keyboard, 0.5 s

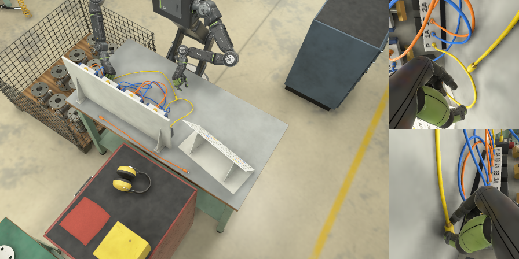R -510 1736 1281, -37 74 -55, 83 0 -56, 4, tips 14 31 124, 16 57 126, 7 44 66, -10 40 59, -21 40 53. L -16 1685 1214, 46 67 -58, 78 0 62, 17, tips 15 -24 124, 15 -70 125, 6 -44 74, -10 -40 66, -21 -39 59. Base. Camera 2550, 3 88 48, 100 -3 0

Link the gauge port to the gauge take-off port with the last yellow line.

R> x4 thumb 1 6 -3 index 1 -6 -3 middle 0 1 -4 little 0 1 -2
